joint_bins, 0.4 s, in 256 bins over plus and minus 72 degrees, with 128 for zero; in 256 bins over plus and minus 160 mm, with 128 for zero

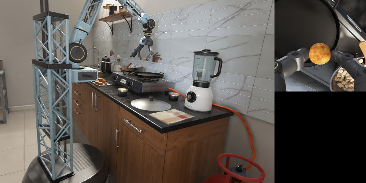R joints 11 17 -1 105 3 62 -128, 639 -102 1110, -3 6 -100, -42 91 6, 39, tips 0 -33 176, 30 109 169, 0 30 178, -30 109 169. Torso joints 481. Base. Camera -464 -1168 1157, 68 69 -23, 72 -69 7

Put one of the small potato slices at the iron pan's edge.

128 149 126 107 130 129 130 41 128 128 128 128 128 128 128 128 128 128 128 128 128 128 128 128
